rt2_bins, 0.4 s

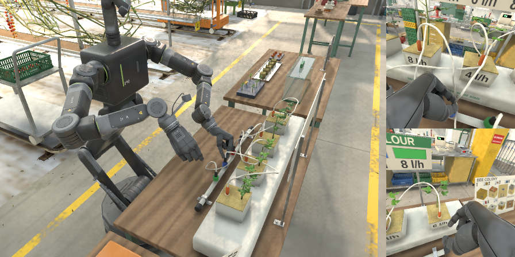R 586 -297 263, 29 37 -88, 79 -61 0, 11, tips 15 29 124, 15 65 125, 6 44 74, -10 40 66, -21 39 59. L 597 -49 86, 33 -59 -73, -86 -51 2, 0, tips 15 -36 125, 17 -53 126, 6 -44 68, -10 -41 60, -22 -40 55. Base. Camera 953 -1012 917, -40 73 -56, 88 47 -1

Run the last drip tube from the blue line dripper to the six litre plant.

0 128 128 128 128 128 128 226 128 128 128 128 128 128 128 128 128 128 128 128 128 128 128 127 131 122 128 128 128 255 128 128 128 128 128 128 128 128 129 128 128 129 129 128 129 128 128 128
